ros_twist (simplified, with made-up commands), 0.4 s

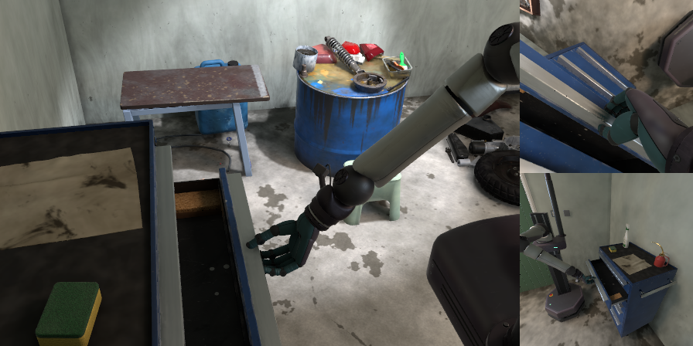R 440 358 826, -1 99 -17, 0 -17 -99, 13, tips 15 33 124, 20 62 125, 4 60 125, -13 66 122, -28 64 109. Camera -349 480 1593, 80 -13 -59, -17 -99 0

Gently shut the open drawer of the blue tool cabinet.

twist: {linear: {x: -0.001, y: 0.180, z: -0.001}, angular: {x: 0.00, y: 0.00, z: 0.00}}
gripper: {position: 0.000}
thumb: {thumb_x: 0.000, thumb_y: 0.000, thumb_z: 0.000}
index: {index_x: 0.000, index_y: 0.000, index_z: 0.000}
middle: {middle_x: 0.000, middle_y: 0.000, middle_z: 0.000}
ring: {ring_x: 0.000, ring_y: 0.000, ring_z: 0.000}
little: {little_x: 0.000, little_y: 0.000, little_z: 0.000}
